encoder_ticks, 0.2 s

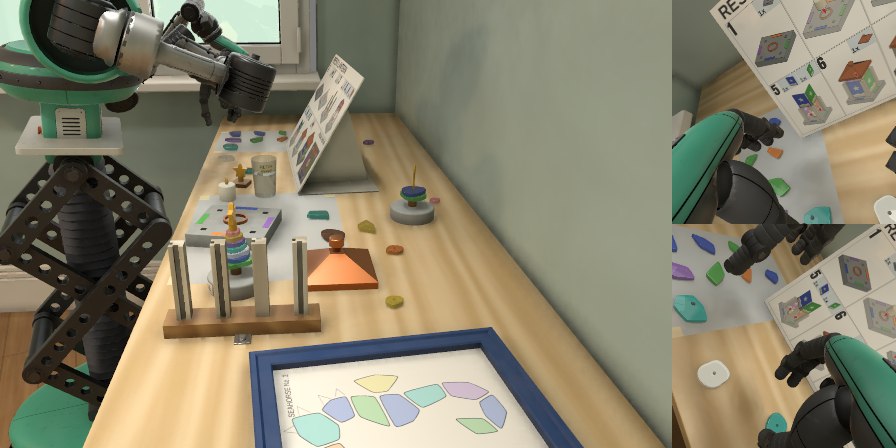R joints 73 4 -88 117 33 -99 83, 310 149 932, 0 -2 -100, 93 36 -1, 50, tips 15 14 124, 24 79 125, 6 80 125, -10 40 66, -21 39 60. L joints 7 40 10 144 40 -105 27, 378 268 990, -5 0 -100, -100 0 5, 96, tips 15 12 123, 21 -106 124, 4 -106 125, -13 -107 122, -28 -104 102. Torso joints 272. Base. Camera 80 -1322 1268, 32 86 -40, 94 -35 0
2878,2093,1044,3381,2421,921,2995,50,15,14,124,24,79,125,6,80,125,-10,40,66,-21,39,60,2128,2504,2158,3682,2506,855,2356,96,15,12,123,21,-106,124,4,-106,125,-13,-107,122,-28,-104,102,272,0,0,2048

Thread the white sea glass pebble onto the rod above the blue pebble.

2854,2044,996,3279,2380,1010,2973,50,15,15,124,24,79,125,6,79,125,-10,40,67,-21,39,60,2125,2504,2158,3681,2504,857,2355,96,15,12,123,21,-106,124,4,-106,125,-13,-107,122,-28,-104,102,272,0,0,2048
